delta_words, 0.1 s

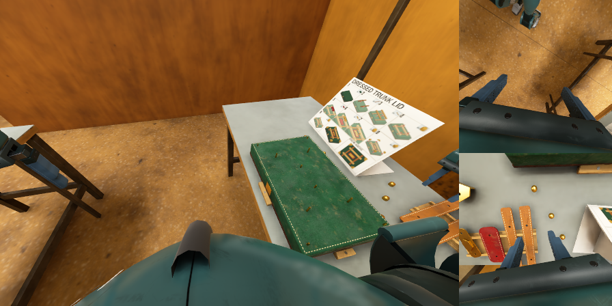R 630 400 244, -1 100 -2, -41 1 91, 49. L -375 244 138, 0 100 1, -87 0 -49, 110. Base. Head -10 45. Camera 547, 0 71 71, 100 0 0

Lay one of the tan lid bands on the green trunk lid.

R right 54 down 29 near 3 cw 6 tipright 1 L right 0 B500500500 E500500
